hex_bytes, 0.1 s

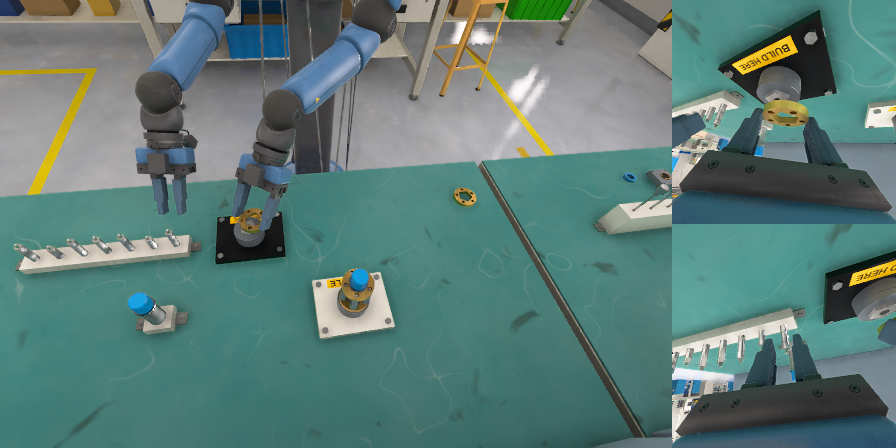R -305 544 400, 2 78 -63, 100 0 3, 26. L -139 545 385, -29 77 -56, 89 -1 -46, 58. Camera 629, 6 82 57, 100 -7 0

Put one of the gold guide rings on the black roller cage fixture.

800800800800800800BA481E7E483B8008008006FA
